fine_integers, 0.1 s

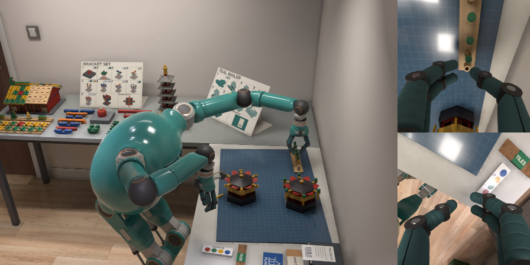R 391 -180 917, 0 0 -100, 78 -63 0, 20, tips 0 -19 146, 12 18 147, -12 18 147. L 609 425 862, 0 0 -100, 94 34 0, 17, tips 0 18 146, 12 -17 146, -12 -17 146. Base. Camera 944 -1391 2008, -37 78 -50, 91 41 -3
39052,-18024,91720,28327,13542,58,2014,0,-1916,14602,1151,1774,14679,-1152,1843,14722,60946,42519,86173,18077,25693,5,1729,0,1772,14575,1152,-1657,14641,-1151,-1676,14610,0,0,0

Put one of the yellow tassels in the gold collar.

39041,-18031,91715,28331,13542,53,2036,0,-1921,14597,1152,1785,14674,-1151,1846,14731,61631,43560,84674,18078,25667,132,1730,0,1781,14573,1152,-1693,14649,-1152,-1703,14617,-2,5,-1
